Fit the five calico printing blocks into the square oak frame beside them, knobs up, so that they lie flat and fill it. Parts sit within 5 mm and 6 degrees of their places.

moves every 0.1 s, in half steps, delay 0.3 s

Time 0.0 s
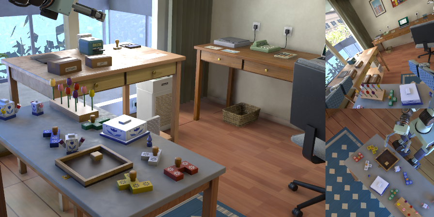C520 R442532546532529590589522461138e347475448

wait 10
R500502500500500500460
R496514504495496498460
R490530507485490496460
R485556510471480492460
R479580508461474488460
R479596504454468485460
R480598496451464482460
R487598487450462480460
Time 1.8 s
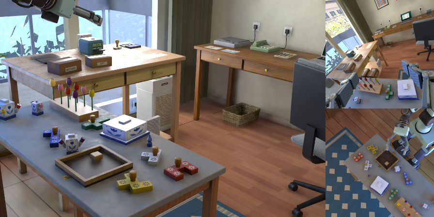C520 R440538547526539588593515466105e350474450

R492594479451464482500
R499592471452462480500
R506584468453460479500
R514578462453460477500
R522570460453460477500
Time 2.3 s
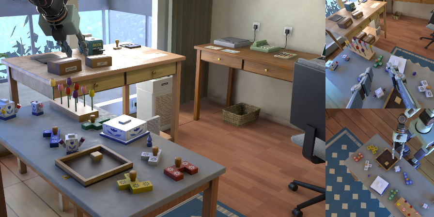C520 R436564545509572569600490498036e363471458

R530564462454458476500
R539558462456456475500
R546550468458454474500
R554542473460454473500
R557536480461454472500
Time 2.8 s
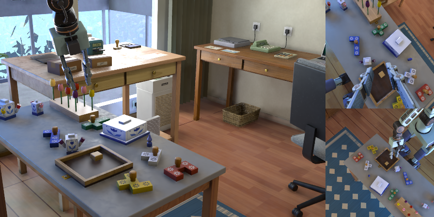C520 R440585535506593536588479542036e376472467

R563530486461452472500
R568524497463452471500
R568520506466452472500
R557514511472458476500
R546508515478466479500
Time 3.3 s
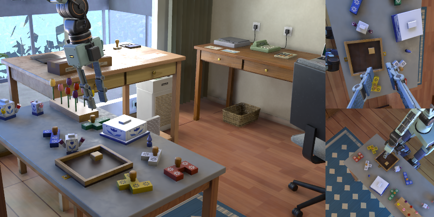C520 R455596528520598505555484582036e388475477

R534504514486476485500
R521502510491484491500
hold
R503500501499498498500
hold
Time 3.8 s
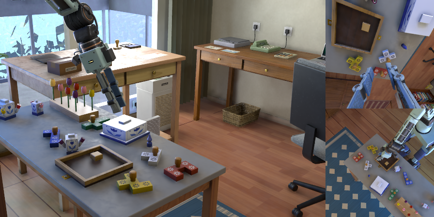C520 R469600532539592493521499598036e395479487

hold
E502501
E517510
E544525
E578545
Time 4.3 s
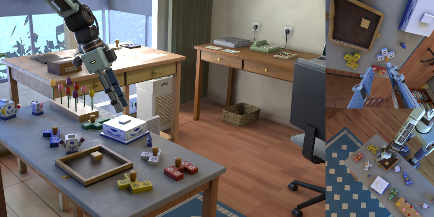C520 R470600532541591493517500599036e395479488

E609562
E631574
E638578
E631575
E610563
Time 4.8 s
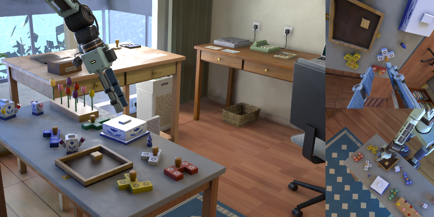C520 R470600532541591493517500598036e395479488

E577544
hold
hold
hold
hold
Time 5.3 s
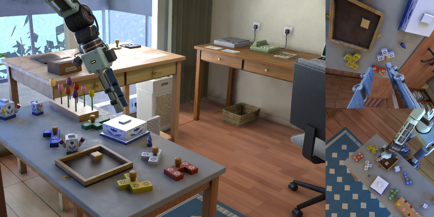C520 R470600532541591493517500598036e395479488

hold
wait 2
R509506496500492500500
R521512491500482500500
R541524485500468500500
R558532480500456500500
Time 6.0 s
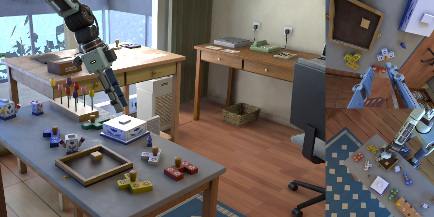C520 R470600532541591493517500598036e395479488

R567538476500446500500
R571540477500442500500
R571540477500444500500
R571542474498444499500
R571540474500442500500
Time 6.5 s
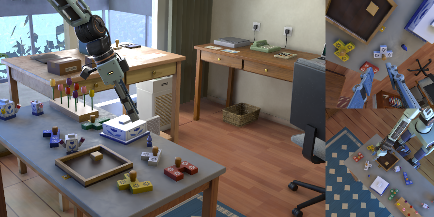C520 R482607528541591507484500599036e404481484

R572540475500442500500
R574540471501442498500
R571540474501444498500e585608381
R562534476501452498500e567606405
R550528481501460498500e545588438
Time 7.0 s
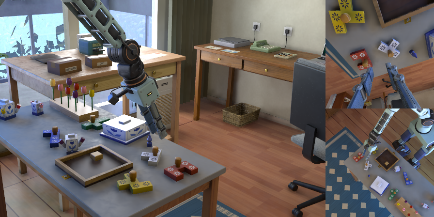C520 R501618522531591526436500577036e430495462

R532518488501472498500e527560465
R519512490501484498500
hold
R503502499500498500500
hold
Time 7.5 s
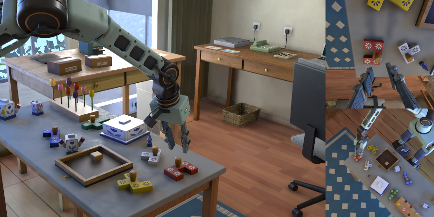C520 R516626516518591538411499545036e446519440

hold
R494522503
R491542504
R493550505
R496542502
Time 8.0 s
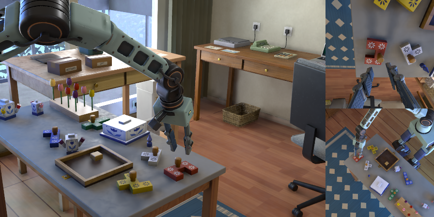C520 R517627516517591538409499542036e447521439

R497530501
R499520497498500499464
hold
R499502502500500500500
hold
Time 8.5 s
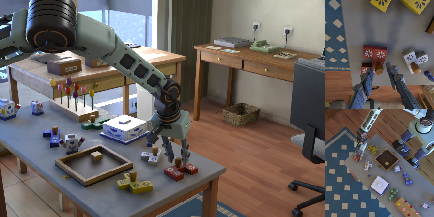C520 R516638517517591538409499542036e449526440

hold
hold
R500496500
R500484500
R497468501500504500500
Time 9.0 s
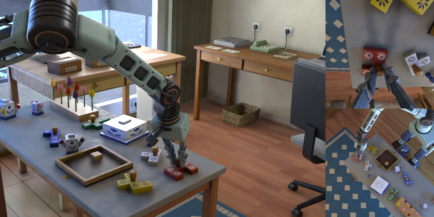C520 R516639517517591538409500542019e449526441

R476456509500518500500
R452452519500532500500
R432458525500546500500
R425470526499552502500
R422480527499554502500e421406632
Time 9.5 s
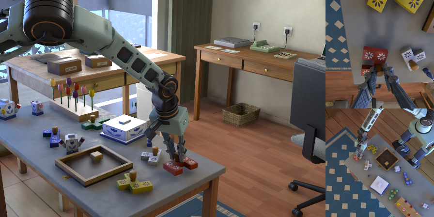C520 R514633517519591537412499547019e447520442

R428484525499554502500e420430631
R430488524500552500500e416448625
R433490524498548499500e415464615
R434492522499548502500
R430490524499550502500
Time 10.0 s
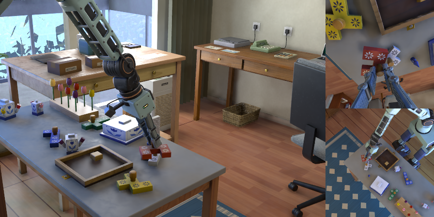C520 R495626524534591524442500582019e427493471

R428492525500554500500e419490580
R419494527500558500500e421496572
R416498530500560500500e426502564
R415504532500558500500e441510554
R428514525500550500500
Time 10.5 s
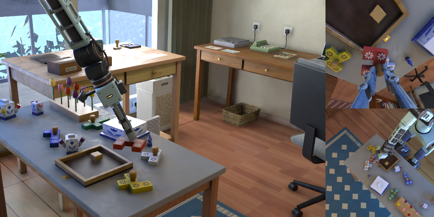C520 R476623530541591506485500599019e405487498

R448528518500536500500
R471534511499522502500
R488532505
R497524501
R500510500
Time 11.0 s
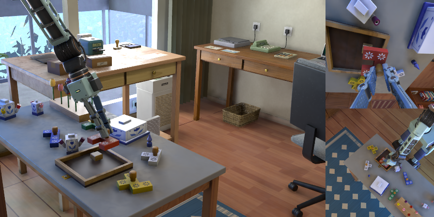C520 R457625536540590486533501595019e391490512

hold
hold
R499506502
R499512502
R499512502
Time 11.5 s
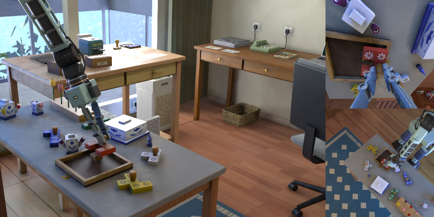C520 R455630537539591484536501593019e391493516

R500510500
R500516500
R500520500
R500518500501500498500
R500514500
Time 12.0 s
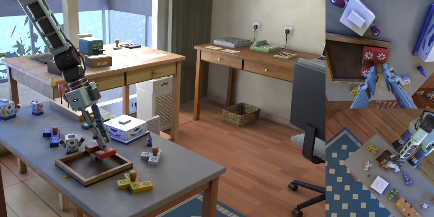C520 R455633537539591484536501593019e391494518

R500508500
hold
hold
R500500500500500500518
hold
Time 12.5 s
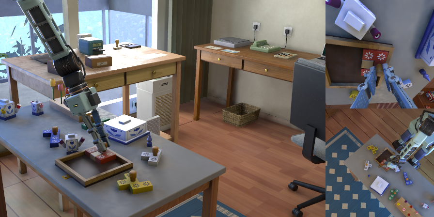C520 R455637537540590484536501593019e391497521

hold
hold
hold
hold
R500492500
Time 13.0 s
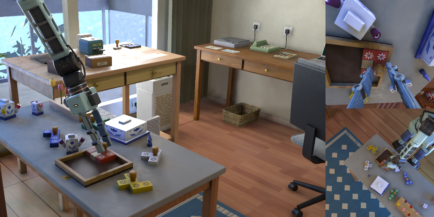C520 R455637537540590484536501593037e391497521

R500476500
R512464500
R532458497
R564462498499502502500
R597470496501502503500
R620480496501504503500
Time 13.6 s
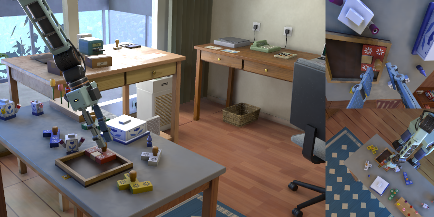C520 R457631537540590484536501593037e391495518

R626486494
R613498496502502501500
R597510496
R569520496
R535524499501500498500
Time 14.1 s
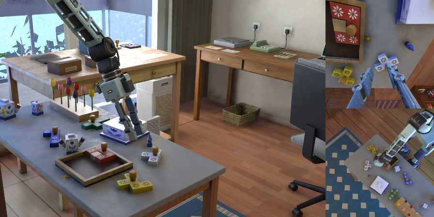C520 R485625536537591483538502592037e407497512

R512518500
hold
R500502500
hold
hold
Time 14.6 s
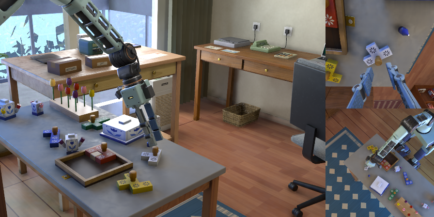C520 R497630535536592483539501592037e418505512

R499518502e509508501
R499534502
R500538500
R500532500
R500524500
